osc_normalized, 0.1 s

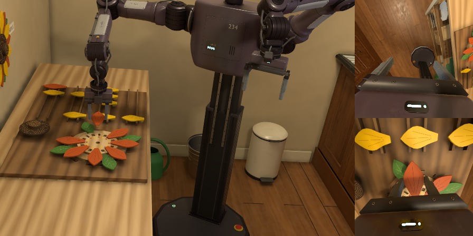R 359 -424 96, 0 -1 -100, -48 88 0, 54. L 454 235 422, 0 0 -100, 0 -100 0, 110. Base. Camera 1788 412 980, -84 -29 -46, -37 92 10

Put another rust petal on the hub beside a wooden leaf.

[0.008, 0.027, -0.048, 0.004, -0.001, -0.012, 0.21, 0.000, 0.000, 0.000, 0.000, 0.000, 0.000, -1.00, 0.000, 0.000, 0.000]
